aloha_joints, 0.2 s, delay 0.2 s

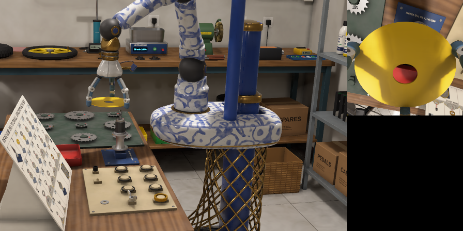R joints -61 17 -35 107 11 59 -54, 415 217 199, 1 0 -100, 24 97 0, 132, tips 0 -74 148, 65 37 148, -64 37 148. Torso joints 519. Base. Camera 602 2030 689, -22 -93 -28, -98 21 4
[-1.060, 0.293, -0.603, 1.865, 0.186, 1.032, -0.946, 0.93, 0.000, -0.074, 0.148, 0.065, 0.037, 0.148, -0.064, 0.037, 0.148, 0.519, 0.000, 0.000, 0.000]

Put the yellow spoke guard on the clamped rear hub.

[-1.161, 0.286, -0.597, 1.951, 0.194, 0.960, -0.858, 0.83, 0.000, -0.059, 0.150, 0.041, 0.026, 0.152, -0.041, 0.026, 0.152, 0.518, 0.000, 0.000, 0.000]
